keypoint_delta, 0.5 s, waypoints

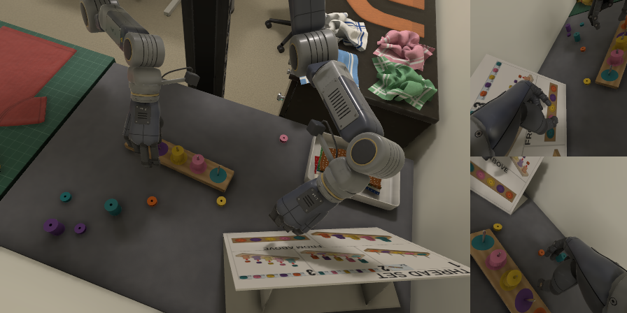R -142 626 360, 0 100 -3, -4 -3 -100, 49, tips 15 14 125, 24 79 126, 6 79 125, -10 40 66, -21 39 59. L 163 593 199, 3 99 10, 84 -8 53, 14, tips 15 -26 125, 15 -67 125, 6 -43 74, -10 -40 66, -21 -39 59. Base. Camera 740, 8 87 49, 100 -9 0

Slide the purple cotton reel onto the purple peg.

R347510385507500496492501507t500500499i500500500m500500500r500500500l500500500 L500500500504500503496500498t500500500i500500500m500500500r500500500l500500500 B500500500
